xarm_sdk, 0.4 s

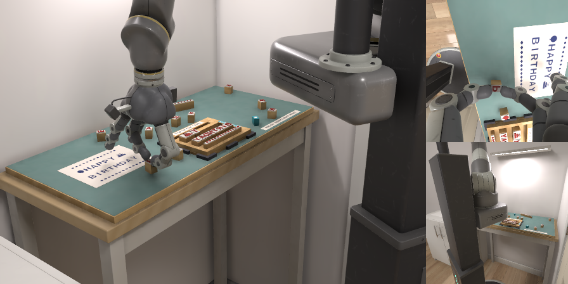R 317 353 910, 8 2 -100, 95 29 8, 15, tips 0 -21 158, 30 112 167, 0 16 160, -30 111 167. Base. Camera -675 661 1387, 84 -38 -39, -42 -91 -1
arm.set_servo_cartesian([316.7, 353.0, 910.2, 175.5, 0.1, 107.0])
arm.set_gripper_position(81)
arm.move_thumb(0.0, -21.4, 157.7)
arm.move_index(30.3, 112.3, 166.6)
arm.move_middle(0.0, 16.5, 159.8)
arm.move_ring(-30.3, 111.0, 167.4)
base.move(0.0, 0.0, 0.0)

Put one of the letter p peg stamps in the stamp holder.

arm.set_servo_cartesian([329.6, 336.1, 942.8, 175.4, 0.0, 89.3])
arm.set_gripper_position(3)
arm.move_thumb(0.0, -16.5, 155.6)
arm.move_index(30.3, 99.0, 175.0)
arm.move_middle(0.0, 8.5, 156.8)
arm.move_ring(-30.3, 98.2, 175.3)
